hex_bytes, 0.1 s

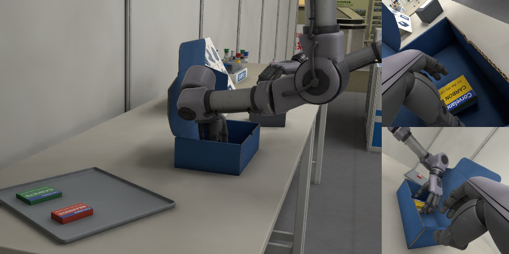R 251 270 1486, -40 87 -30, -69 -50 -52, 31, tips 15 24 125, 23 70 126, 5 69 126, -13 69 122, -33 71 110. L 82 387 1311, 8 100 -1, -28 1 -96, 89, tips 15 5 125, 25 -98 126, 5 -99 126, -15 -99 122, -38 -95 107. Base. Camera 1242, 1 24 97, 100 -3 0

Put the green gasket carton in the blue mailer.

800800800800800800ADE80080080080080080080080080080080080080080080081580F6FC7FB7AF800129800800800800800800800800800800800800800800800800800800
